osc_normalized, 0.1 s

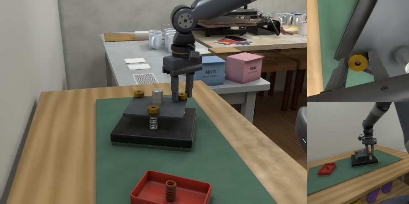R 546 99 109, 0 -1 -100, 73 68 -1, 39. Base. Camera 465 999 444, 17 -91 -37, -98 -18 0

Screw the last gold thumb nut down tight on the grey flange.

[0.001, -0.002, 0.003, -0.001, 0.002, -0.007, 0.34, 0.000, 0.000, 0.000]
